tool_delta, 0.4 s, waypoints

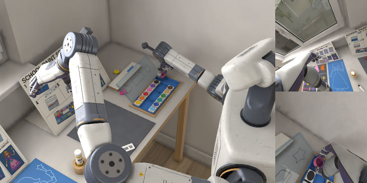R 111 1270 1459, -17 98 -5, 51 13 85, 29, tips 15 23 124, 24 67 126, 7 67 125, -10 42 56, -22 41 51. L -252 792 828, 0 100 0, 98 0 -21, 96, tips 15 12 123, 21 -106 124, 4 -106 125, -13 -107 122, -28 -104 102. Base. Camera 1310, -1 69 72, 100 1 0

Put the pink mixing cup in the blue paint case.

R499501505498500500485t501514497i499492498m500493497r500500500l501499501 L500500500 B500500500
